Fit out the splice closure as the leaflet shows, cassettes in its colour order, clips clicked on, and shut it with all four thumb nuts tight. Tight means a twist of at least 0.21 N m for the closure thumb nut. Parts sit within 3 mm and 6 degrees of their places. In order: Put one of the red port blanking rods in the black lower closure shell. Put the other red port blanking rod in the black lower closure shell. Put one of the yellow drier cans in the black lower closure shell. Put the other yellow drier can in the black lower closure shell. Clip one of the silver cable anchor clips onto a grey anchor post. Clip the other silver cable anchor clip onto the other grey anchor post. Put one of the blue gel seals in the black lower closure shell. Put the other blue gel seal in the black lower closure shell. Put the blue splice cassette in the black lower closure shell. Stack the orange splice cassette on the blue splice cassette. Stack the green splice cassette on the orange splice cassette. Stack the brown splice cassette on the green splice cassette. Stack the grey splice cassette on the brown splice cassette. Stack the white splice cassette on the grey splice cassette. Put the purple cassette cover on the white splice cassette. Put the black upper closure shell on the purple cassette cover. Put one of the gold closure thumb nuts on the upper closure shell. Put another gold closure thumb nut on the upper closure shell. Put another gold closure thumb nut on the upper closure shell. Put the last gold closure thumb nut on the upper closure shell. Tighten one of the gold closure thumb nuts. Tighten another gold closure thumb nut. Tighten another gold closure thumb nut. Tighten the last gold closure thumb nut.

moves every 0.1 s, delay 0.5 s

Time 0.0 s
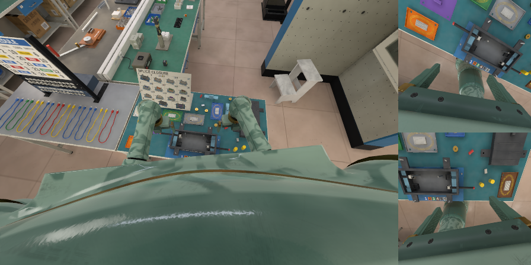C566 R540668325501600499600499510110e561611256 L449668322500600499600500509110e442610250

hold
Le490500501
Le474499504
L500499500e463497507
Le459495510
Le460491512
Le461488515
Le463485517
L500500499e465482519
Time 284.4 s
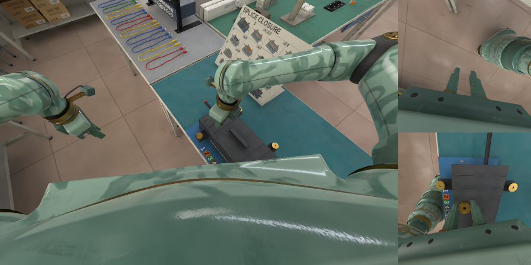C566 R518615308500600500564500576026e589549310 L409612297500600500571500430024e362548242

B500502495
B499505487
B498508478
B498511469
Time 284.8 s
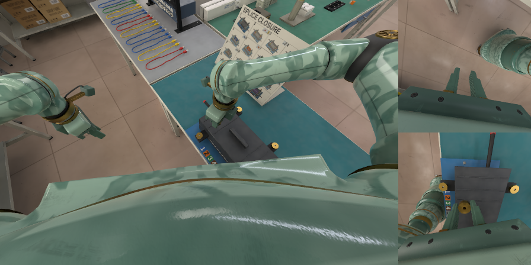C566 R517615308500600500564500577026e588549311 L409612297500600500571500430024e362548242

B498514460
R500500500 B497517452
B497520445
B497523438
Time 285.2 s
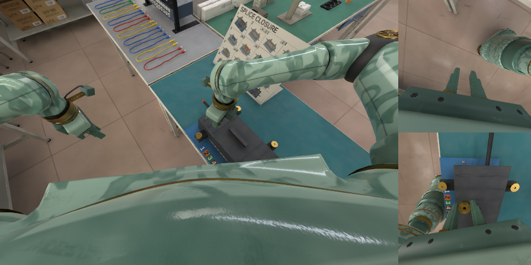C566 R517615308500600500564500577026e588549312 L409612297500600500571500430024e362548241

B496525431
B496527426
B496529422
B496530419
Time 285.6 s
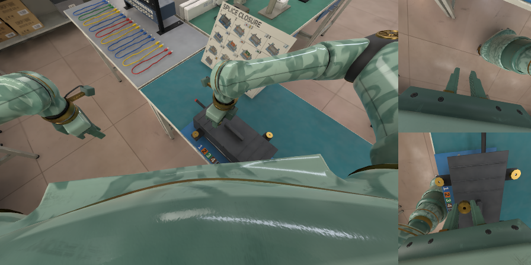C566 R517615308500600500564500577026e587549313 L409612297500600500571500430024e362548240

B496530418
B496530417
B496530416
B496530419
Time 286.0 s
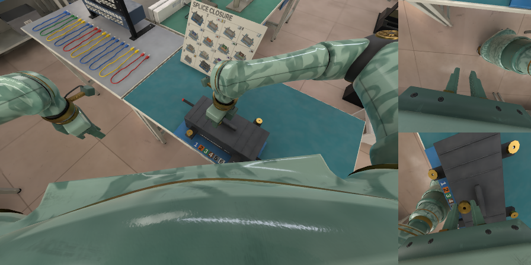C566 R517615308500600500564500577026e587549314 L409612297500600500571500430024e362549239

B496530420
B496528424
B496526429
B496524434
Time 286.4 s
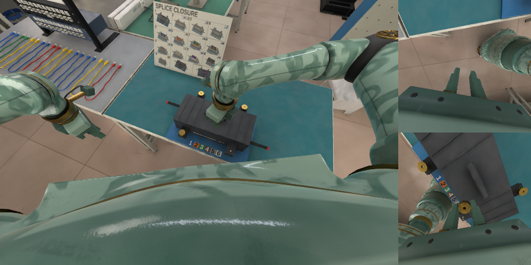C566 R517615308500600500564500577026e588549311 L409612297500600500571500430024e362548243

B497521440
B497519448
B497517455
B498513464
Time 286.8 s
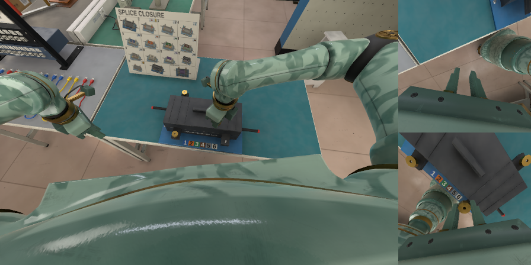C566 R517615308500600500564500577026e587549314 L409612297500600500571500430024e363549239

B499510472
B499507481
B499503491
hold
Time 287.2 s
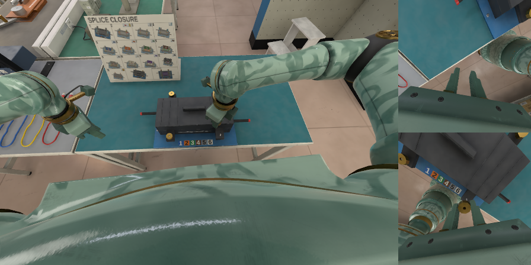C566 R517615308500600500564500577026e588549313 L409612297500600500571500430024e362548241

hold
hold
hold
hold
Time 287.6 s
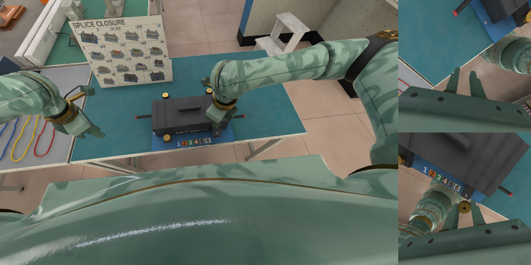C566 R517615308500600500564500577026e588549311 L409612297500600500571500430024e362548242

hold
R500509500500499500500
R499520500
R499526500500498500500
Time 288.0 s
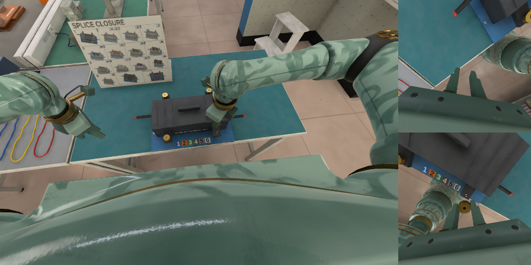C566 R517615308500600500564500577026e588549311 L409612297500600500571500430024e362548242

R499526499
R499523499501499501500
R499518499501499501500
R499510500
hold
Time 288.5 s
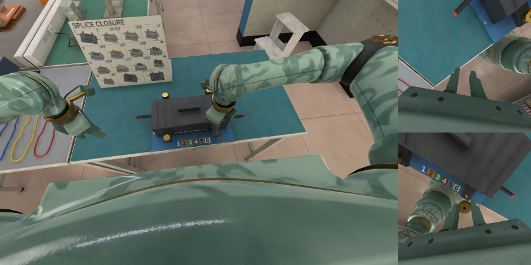C566 R517618308500600499564500577026e588552311 L409612297500600500571500430024e362548242

hold
hold
hold
R502500499
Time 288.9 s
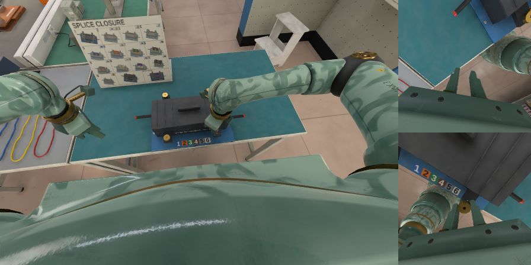C566 R516629307500600500562500579026e587559309 L409612297500600500571500430024e362548242

R504501499
R505502499
R505502499
R505502498
R506502498
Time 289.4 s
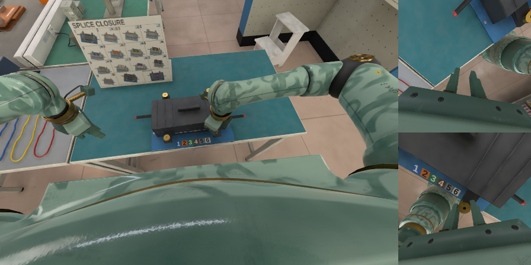C566 R516630308500600500562500579026e587560309 L409612297500600500571500430024e362548242

R504503499
R501504500
R500504500
R500504500
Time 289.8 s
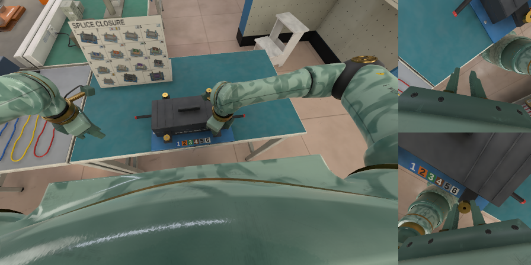C566 R518631307500600500562500579026e589560308 L409612297500600500571500430024e362548242

R500505500
R500505500
R500505499
R500505499
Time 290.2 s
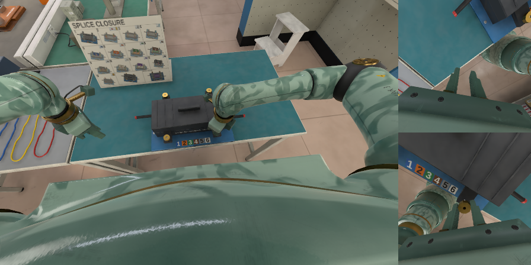C566 R519633307500600500562500579026e590561307 L409612297500600500571500430024e362548242

R500504500
R501504500
R501505500
R500499500
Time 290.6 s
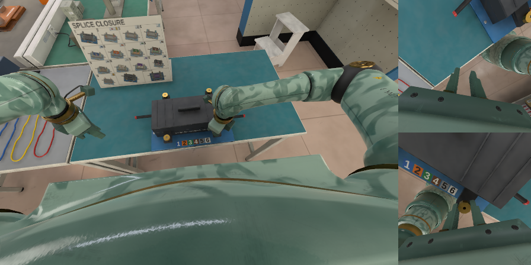C566 R519635307500600500562500579026e590562306 L409612297500600500571500430024e362548242

hold
hold
hold
hold
